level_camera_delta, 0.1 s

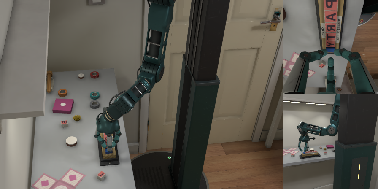R -100 1187 1141, 1 100 -10, 94 -5 -35, 21, tips 0 -19 152, 16 9 153, -15 9 153. Base. Camera 1258, 2 62 78, 100 -3 0

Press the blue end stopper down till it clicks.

R500500501508500502491t500504500i495497500m505497500 B500500500
